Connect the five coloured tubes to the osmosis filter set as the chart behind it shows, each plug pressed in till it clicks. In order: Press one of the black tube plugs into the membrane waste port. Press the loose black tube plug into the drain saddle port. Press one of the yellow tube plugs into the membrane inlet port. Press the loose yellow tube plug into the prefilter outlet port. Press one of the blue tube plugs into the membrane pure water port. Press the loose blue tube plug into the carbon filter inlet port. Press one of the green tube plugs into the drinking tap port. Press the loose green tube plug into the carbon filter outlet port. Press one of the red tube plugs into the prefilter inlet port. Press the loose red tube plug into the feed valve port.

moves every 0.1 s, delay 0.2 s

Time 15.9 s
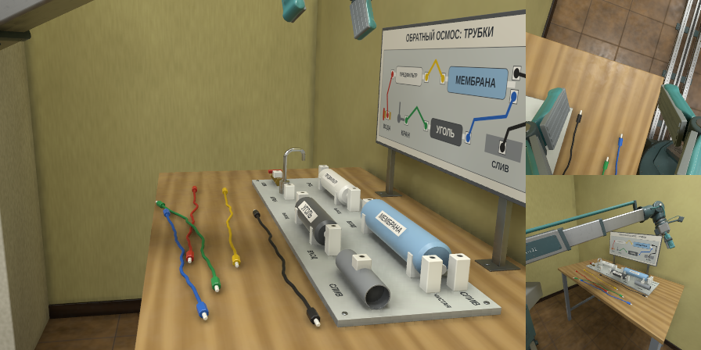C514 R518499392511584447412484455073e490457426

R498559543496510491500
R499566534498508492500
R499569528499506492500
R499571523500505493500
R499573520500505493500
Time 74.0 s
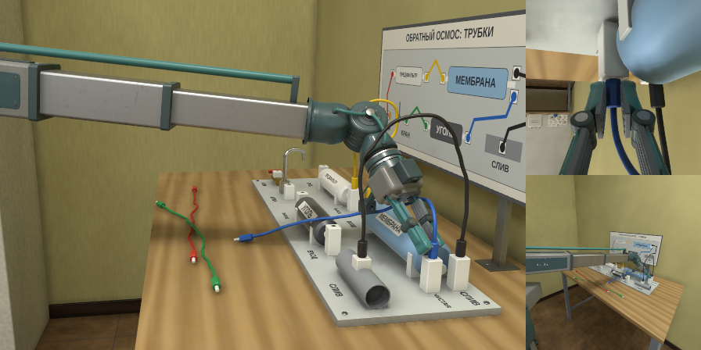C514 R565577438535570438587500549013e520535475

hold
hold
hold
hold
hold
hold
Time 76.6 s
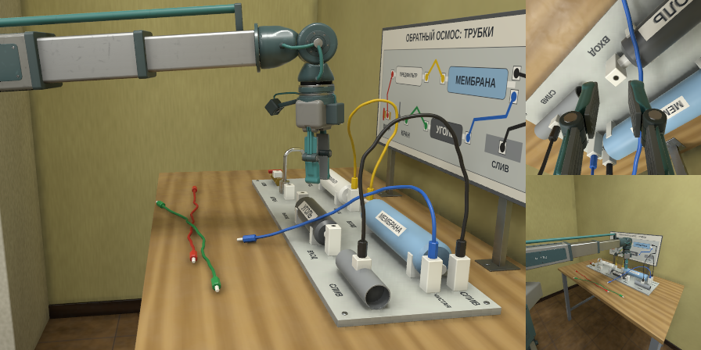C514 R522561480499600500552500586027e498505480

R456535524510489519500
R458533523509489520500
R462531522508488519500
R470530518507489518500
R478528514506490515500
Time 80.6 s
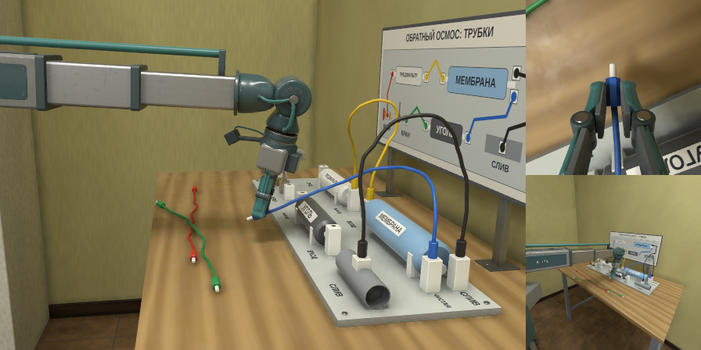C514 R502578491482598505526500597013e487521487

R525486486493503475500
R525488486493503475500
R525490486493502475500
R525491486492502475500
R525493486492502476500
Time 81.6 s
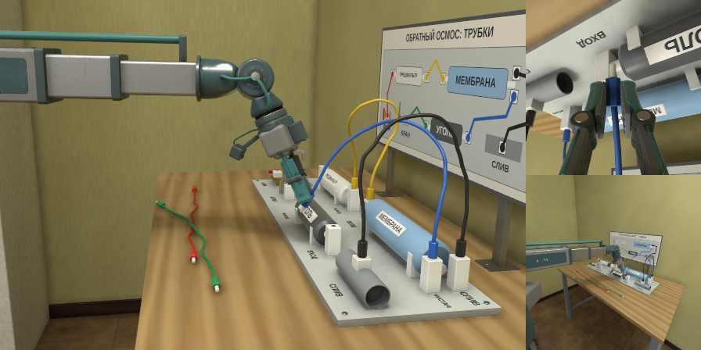C514 R522569480547587484532500595013e470519487

R520501488492502478500
R517506490493501481500
R512512494495501485500
R507515496496501489500
R503512499
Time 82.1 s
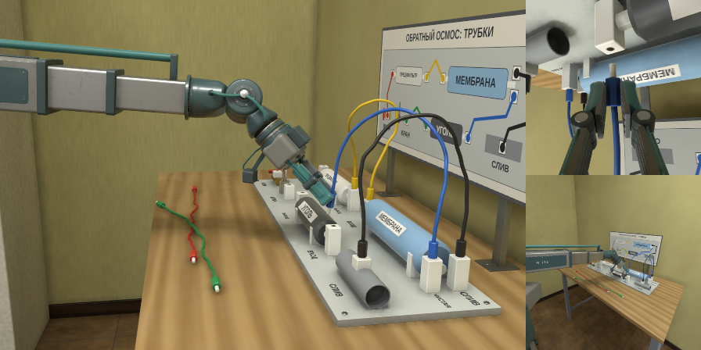C514 R530569475568569475534500594013e466526488

hold
hold
R500501500
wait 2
R499502499500500499500
R498505499499500499500
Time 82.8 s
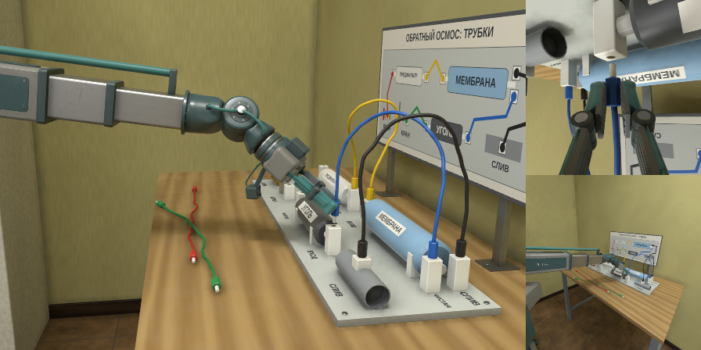C514 R531572475572563473535500594013e465533489

R498507499
R499508500
R500508500
R500509500
R499510500500500500500
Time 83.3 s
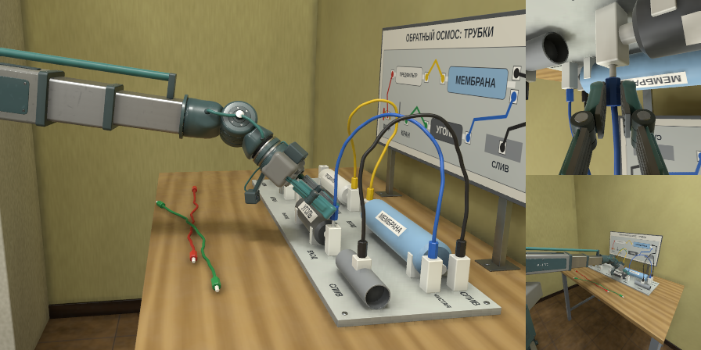C514 R531575474573562472535501594013e464536489

R500512500
R500512500
R500513500
R500513499
hold
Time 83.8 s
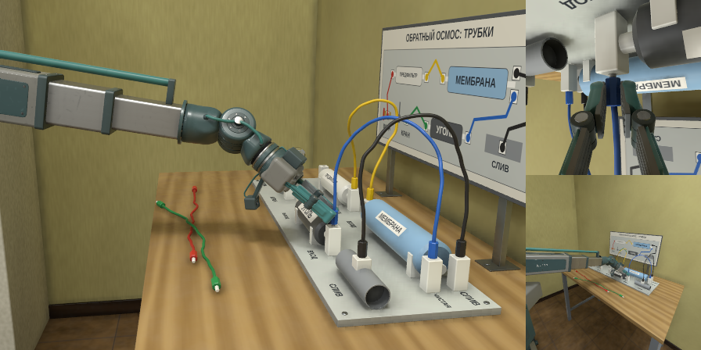C514 R531577475574561472535500594013e464539489

R500504499
R500500499
R500499500
hold
R500499500
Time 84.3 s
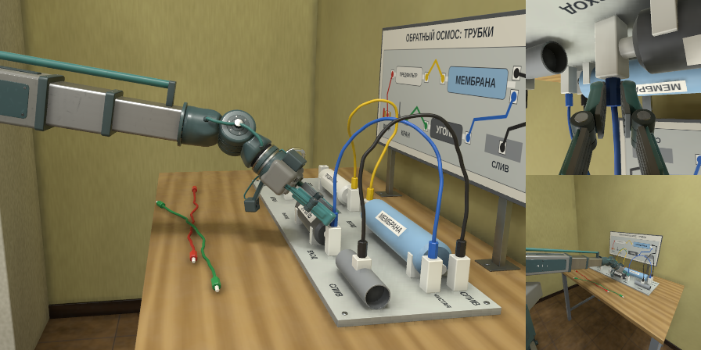C514 R531578475574561472535500594013e463539489

hold
hold
R500499500500500500511
hold
hold
hold
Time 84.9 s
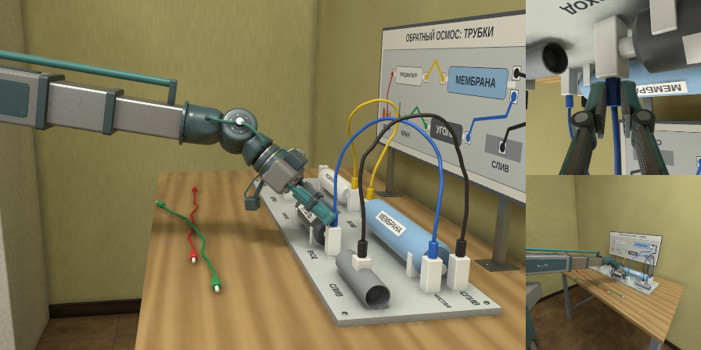C514 R531577475573562472535501594014e464538489

hold
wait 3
R491491504501501502503
R481482509502502504500
R468474517504504509500
R459473525505505513500
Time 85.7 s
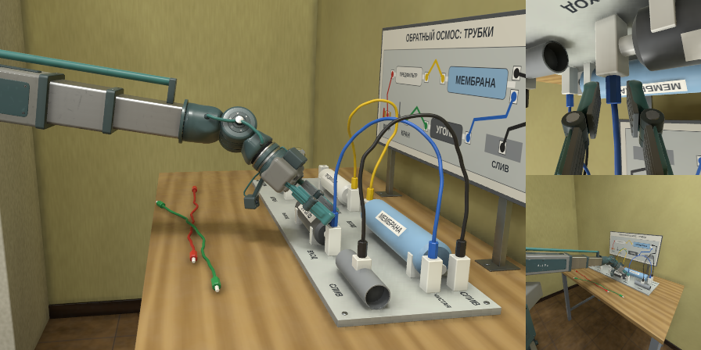C514 R529575475572564472536500593027e463535490

R455478531507507517500
R453485536508508519500
R454493538510508520500
R455498539511508521500
R457502539511509521500
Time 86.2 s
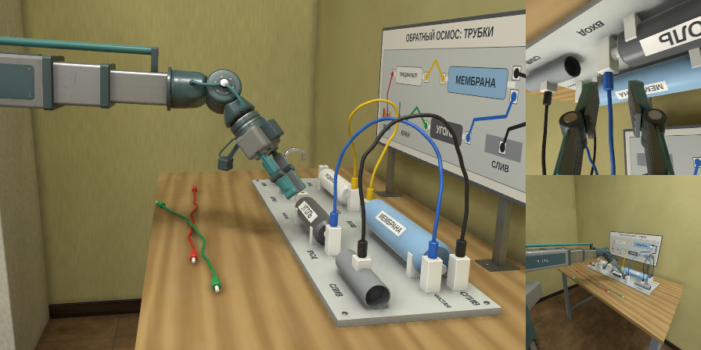C514 R513567486557578473543500590027e456523497

R458504539512509521500
R459505539512509521500
R459505538513509520500
R459505539513509520500
R459505538514509520500
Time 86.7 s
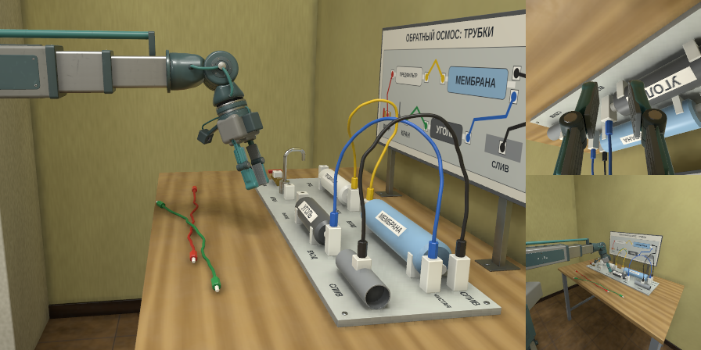C514 R496568501530594481554500584027e454515506

R459505539514509519500
R458506538515508519500
R458506538515508519500
R458507538516509519500
R459507538516509518500
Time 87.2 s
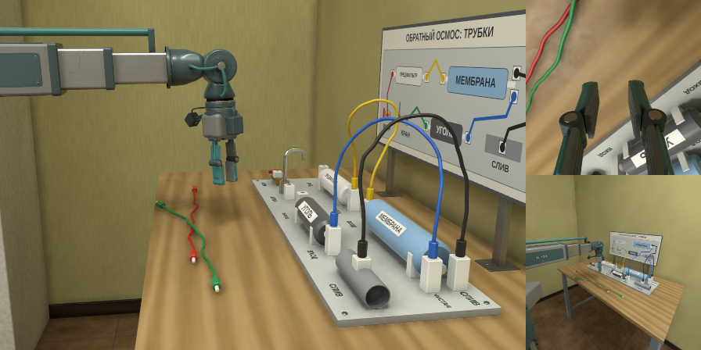C514 R479570517503600498563500577027e453513512

R459507538517509517500
R459508538517509517500
R458509538517509517500
R459511537518509517500
R459512537518509516500
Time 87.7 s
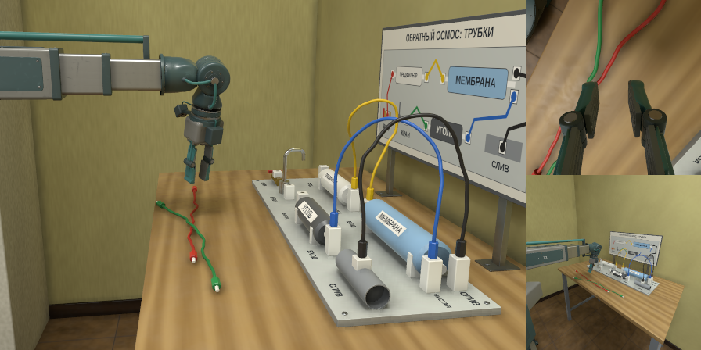C514 R462573532481596521572500569027e450517514

R461514535519509515500
R464516533518509514500
R470520527517508513500
R478522520515507511500
R487517512511505508500
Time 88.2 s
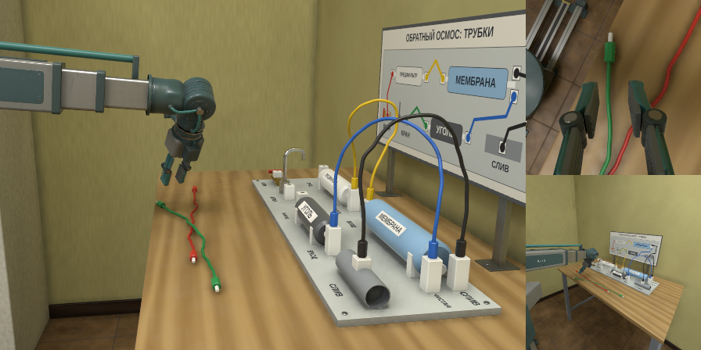C514 R447578546466582546580500560027e443527513

R494510505
hold
hold
hold
R496510506500501500500
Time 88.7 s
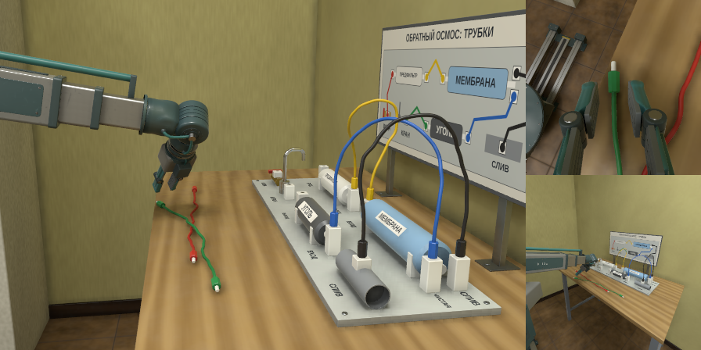C514 R442583550462573557583500556027e440537511

R492519511
R491526514
R492526512500501499500
R495523507
R497518504
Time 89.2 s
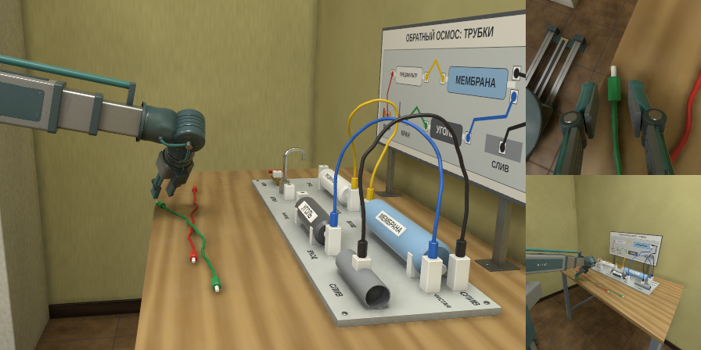C514 R440589553462573557583500555027e438541513

R499511501
hold
R500502500
R500501500500500500473
hold
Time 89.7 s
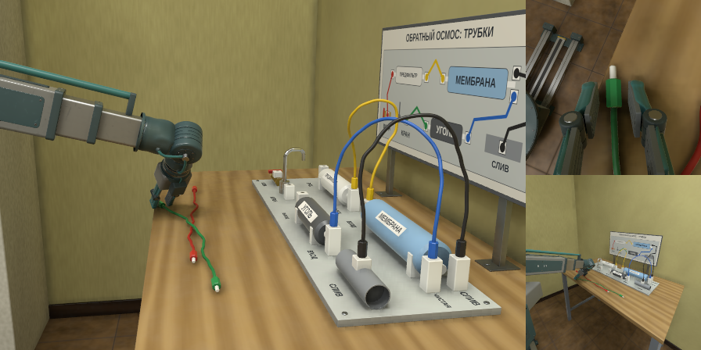C514 R439595555463573558584499555027e437546515

hold
hold
hold
hold
hold
